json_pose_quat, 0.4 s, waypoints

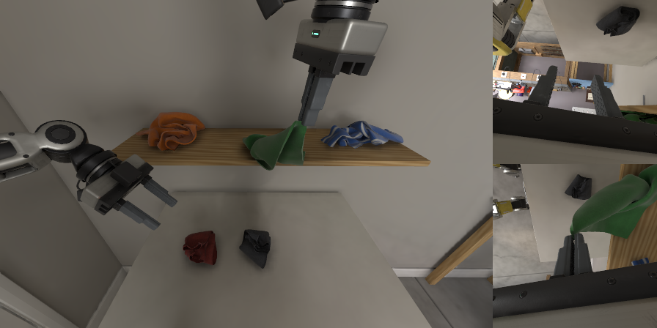R 412 -100 1283, 11 8 -99, 97 19 12, 2. L 385 174 1092, -14 -71 -69, 97 -24 5, 49. Base. Head 0 32. Camera 130 0 1369, 85 0 -53, 0 -100 0
{"right": {"position": [0.412, -0.100, 1.283], "rotation": [0.018, 0.631, 0.773, 0.065], "gripper": 0.002}, "left": {"position": [0.385, 0.174, 1.092], "rotation": [0.259, 0.730, 0.559, -0.296], "gripper": 0.049}, "base": [0.000, 0.000, 0.000], "head": [-0.001, 0.560]}

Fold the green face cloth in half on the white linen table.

{"right": {"position": [0.381, -0.099, 1.281], "rotation": [-0.029, 0.676, 0.731, 0.090], "gripper": 0.003}, "left": {"position": [0.374, 0.166, 1.069], "rotation": [0.330, 0.637, 0.606, -0.345]}}
